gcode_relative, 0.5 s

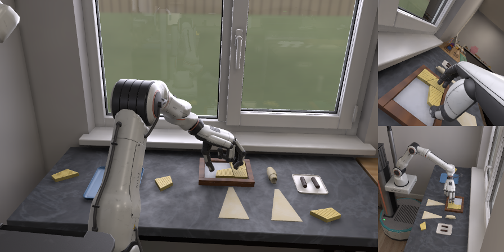R 693 -228 62, 3 -17 -98, 16 -97 18, 71, tips 22 19 177, 34 111 178, 9 111 178, -14 60 83, -31 58 75. Base. Camera -429 -220 696, 91 10 -39, 12 -99 1

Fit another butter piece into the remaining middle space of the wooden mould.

G91 G1 X18.0 Y113.9 Z16.8 A1.8 B0.2 C24.8 S68.7
M100 (thumb) -0.6 1.6 0.0
M100 (ring) -0.5 -0.4 6.6
M100 (little) 0.3 -1.2 7.1
